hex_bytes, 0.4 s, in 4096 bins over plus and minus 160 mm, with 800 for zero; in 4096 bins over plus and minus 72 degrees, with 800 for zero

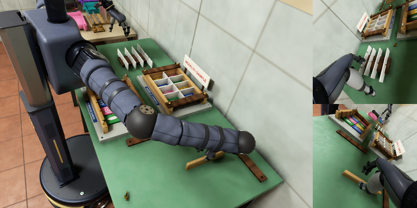R 248 711 494, -1 100 0, -43 0 91, 28, tips 15 25 124, 24 69 125, 7 68 125, -10 40 66, -21 39 59. L -180 629 1304, 1 100 0, -95 1 31, 96, tips 15 9 124, 24 -102 125, 6 -102 125, -10 -41 66, -21 -39 60. Base. Camera 801, 6 68 73, 100 -9 0

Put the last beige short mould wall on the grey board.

800800800800800800B4B80080080080080080080080080080080080080080080080080080080080080000B800800800800800800800800800800800800800800800A16800801
